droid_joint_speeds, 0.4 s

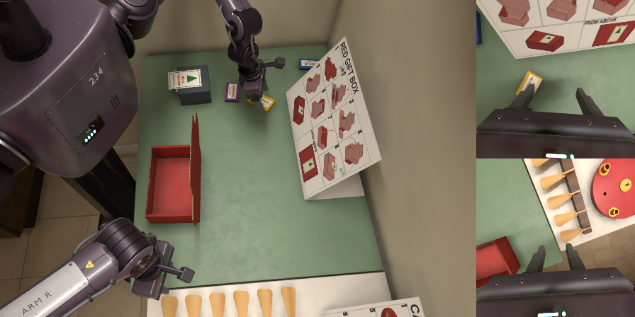R joints 101 54 -113 131 -74 -12 -31, 370 -186 202, 13 -1 -99, 28 -96 5, 40. L joints 63 105 -96 130 -45 -27 -54, 321 419 139, 29 11 -95, 34 -94 0, 81. Torso joints 829. Base. Camera 575 -211 1055, -22 40 -89, 88 47 0

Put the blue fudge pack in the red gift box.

[0.00, 0.01, 0.00, 0.02, 0.00, -0.01, 0.01, 0.64, 0.00, 0.02, 0.00, 0.02, 0.01, -0.01, -0.01, 0.27, 0.000, 0.044, 0.059, -0.120]
